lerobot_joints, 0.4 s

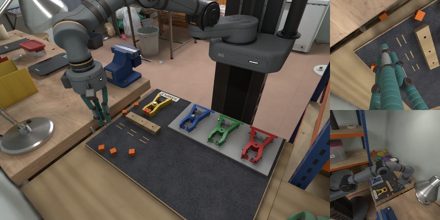R joints 47 -32 57 56 -21 79 42, 640 -230 73, 0 3 -100, -99 -17 -1, 16. Torso joints 761. Base. Camera 902 261 529, -59 -48 -65, -59 81 -7
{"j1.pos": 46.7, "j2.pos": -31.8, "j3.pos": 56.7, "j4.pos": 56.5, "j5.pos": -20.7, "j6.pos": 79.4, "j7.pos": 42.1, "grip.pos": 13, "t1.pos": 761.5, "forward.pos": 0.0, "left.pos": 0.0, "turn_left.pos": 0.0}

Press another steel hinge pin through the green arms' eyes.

{"j1.pos": 51.4, "j2.pos": -40.5, "j3.pos": 49.7, "j4.pos": 61.9, "j5.pos": -13.4, "j6.pos": 83.5, "j7.pos": 5.3, "grip.pos": 7, "t1.pos": 762.2, "forward.pos": 0.0, "left.pos": -0.1, "turn_left.pos": 0.0}
